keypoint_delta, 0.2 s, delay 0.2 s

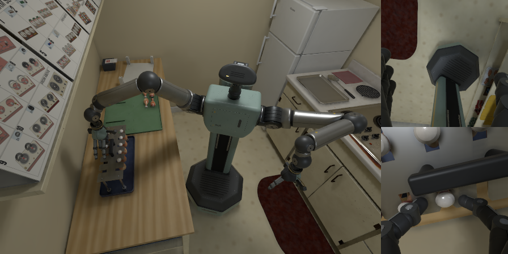R -482 931 705, -1 100 -4, 3 -4 -100, 39, tips 0 -31 145, 23 96 134, 0 25 146, -23 96 135. L 505 975 490, 1 100 0, -97 1 -25, 126, tips 0 76 145, 23 -74 147, 0 -74 147, -23 -74 147. Base. Camera 1106, 1 74 68, 100 -1 0

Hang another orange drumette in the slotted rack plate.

R513454536496501494510501504t500504500i500507495m500500500r500506496 L500500500 B500500500
